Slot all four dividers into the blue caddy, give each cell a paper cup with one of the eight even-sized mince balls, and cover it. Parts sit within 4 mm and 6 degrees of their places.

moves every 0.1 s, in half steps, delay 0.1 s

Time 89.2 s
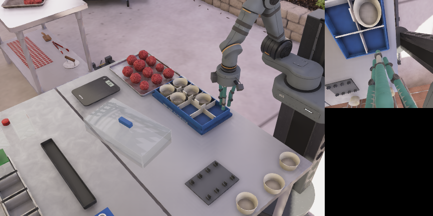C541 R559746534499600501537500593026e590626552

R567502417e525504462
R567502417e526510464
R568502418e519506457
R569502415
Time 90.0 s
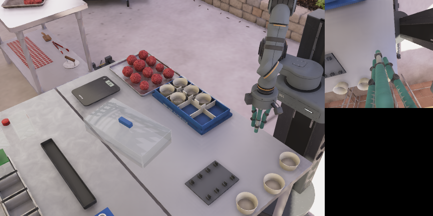C541 R588747498499600500537500593026e600627532

R566502415
R567502417
R566504418
R560510426
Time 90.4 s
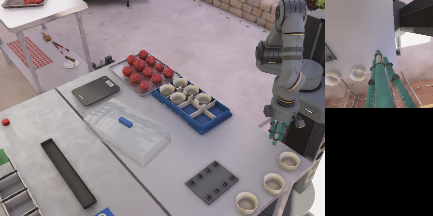C541 R602747479500600500537500593026e604630519

R548518440
R529532464
R512540486
R501528499
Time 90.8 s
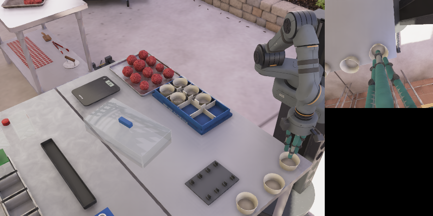C541 R613752466500600501537500593026e608635506

hold
hold
R499498499500500500500
hold
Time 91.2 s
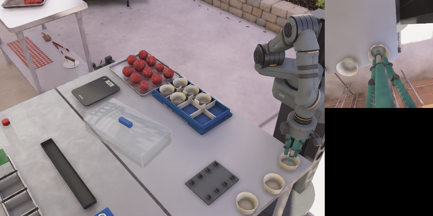C541 R613755466500600500537500593026e608637505

hold
R500516500
R500530500
R500536500
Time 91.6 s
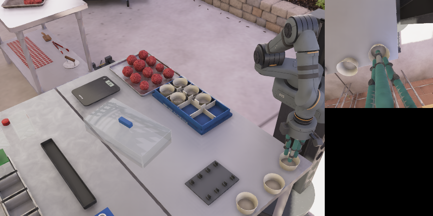C541 R613756466500600500537500593026e608638504

R500532500500500500513
R500518500
hold
hold
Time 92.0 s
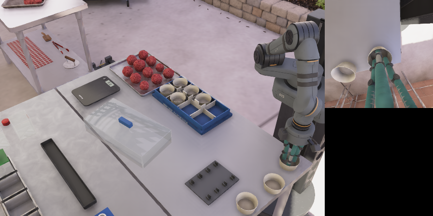C541 R613763466500600500537500593032e609641500

R500496500
R500474500
R500450500
R500440500
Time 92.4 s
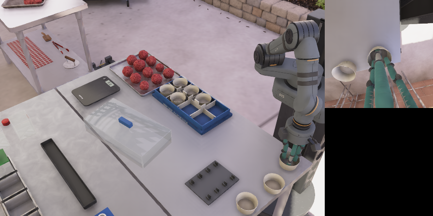C541 R613760466500600500537500593038e609640501

R500446500
R501468499
hold
hold
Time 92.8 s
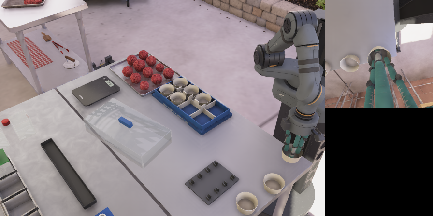C541 R613749466500600500537500593038e608634507

hold
hold
R480498519
R457494539
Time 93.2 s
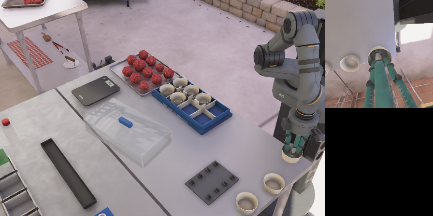C541 R612749466500600500537500593038e608634507

R435490556
R423488567
R418490570
R418490570
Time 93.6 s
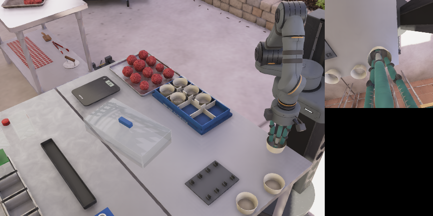C541 R598747479500600500537500593038e602630517

R419488572
R419488572
R418490570
R418490570
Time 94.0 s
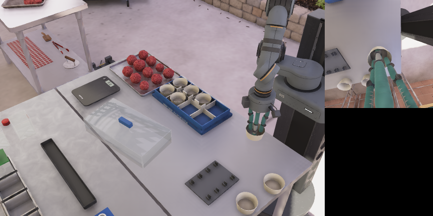C541 R580745495501600499537500593038e596627529

R418490570
R418490570e479502545
R418488570e478506540
R419488572e478504538
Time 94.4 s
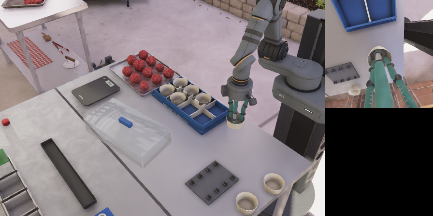C541 R562743511501600500537500593038e590627540

R418490570e474504533
R416490569e468510530
R416490572e465512530
R419490572
